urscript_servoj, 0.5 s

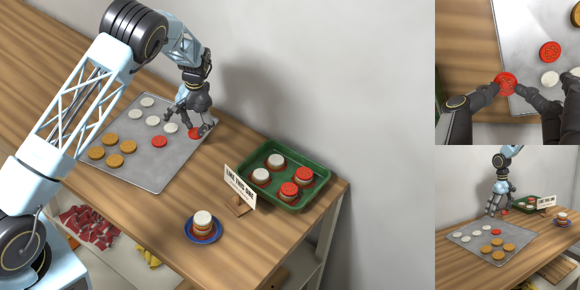R joints -11 54 15 86 -17 43 -67, 774 275 958, 0 2 -100, -16 99 2, 26, tips 0 -27 176, 30 103 173, 0 23 178, -30 103 173. Torso joints 641. Base. Camera -40 -786 2195, 46 54 -70, 76 -64 1
servoj([-0.1909, 0.9373, 0.2636, 1.4923, -0.2932, 0.7439, -1.1697])
rq_move(211)
set_thumb([0.000, -0.027, 0.176])
set_index([0.030, 0.103, 0.173])
set_middle([0.000, 0.023, 0.178])
set_ring([-0.030, 0.103, 0.173])
set_torso([0.641])
set_base([0.000, 0.000, 0.0000])

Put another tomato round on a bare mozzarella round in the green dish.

servoj([-0.0368, 0.9950, 0.2780, 1.3631, -0.3024, 0.8185, -1.3357])
rq_move(236)
set_thumb([0.000, -0.024, 0.175])
set_index([0.030, 0.102, 0.173])
set_middle([0.000, 0.018, 0.177])
set_ring([-0.030, 0.102, 0.173])
